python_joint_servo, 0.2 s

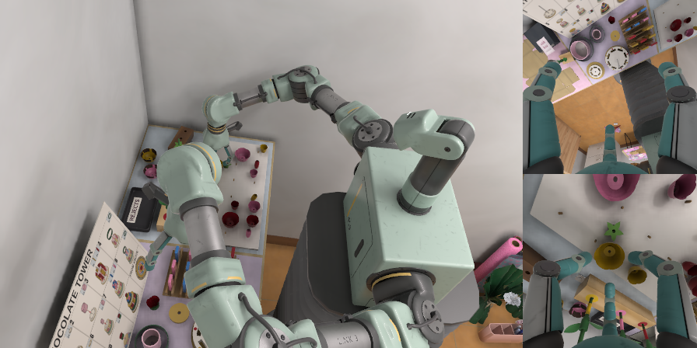R joints 52 65 -73 80 101 -82 -60, 451 -498 79, 0 0 -100, -14 99 0, 61, tips 0 -38 147, 33 19 147, -33 19 147. L joints 123 26 -94 96 -100 120 -60, 447 99 519, 0 0 -100, 0 -100 0, 142, tips 0 82 147, 71 -41 147, -71 -41 147. Torso joints 498. Base. Camera 381 515 1291, -6 -62 -78, -99 -4 11
right.servo_j([0.912, 1.134, -1.278, 1.398, 1.763, -1.440, -1.038])
right.gripper.move(0.061)
right.move_thumb(0.000, -0.038, 0.147)
right.move_index(0.033, 0.019, 0.147)
right.move_middle(-0.033, 0.019, 0.147)
left.servo_j([2.148, 0.458, -1.643, 1.680, -1.750, 2.094, -1.045])
left.gripper.move(0.142)
left.move_thumb(0.000, 0.082, 0.147)
left.move_index(0.071, -0.041, 0.147)
left.move_middle(-0.071, -0.041, 0.147)
torso.move(0.498)
base.move(0.000, 0.000, 0.000)

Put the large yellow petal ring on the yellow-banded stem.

right.servo_j([0.901, 1.129, -1.277, 1.387, 1.755, -1.423, -1.050])
right.move_index(0.034, 0.019, 0.147)
left.servo_j([2.149, 0.458, -1.642, 1.681, -1.750, 2.095, -1.043])
